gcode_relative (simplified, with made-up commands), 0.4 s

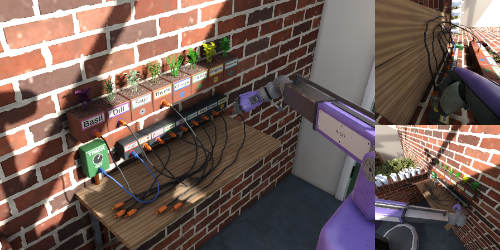R 762 -346 90, 76 -9 -65, 11 99 -1, 0, tips 17 39 121, 16 62 122, 7 32 70, -8 29 64, -17 31 56. Base. Camera -27 817 878, 58 -62 -53, -73 -68 0

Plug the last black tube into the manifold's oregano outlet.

G91 G1 X27.8 Y-1.1 Z-0.6 A0.1 B0.1 C1.5 S0.0
M100 (thumb) -4.9 -15.9 10.0
M100 (index) -3.5 16.1 7.8
M100 (middle) 0.0 -0.1 -1.0
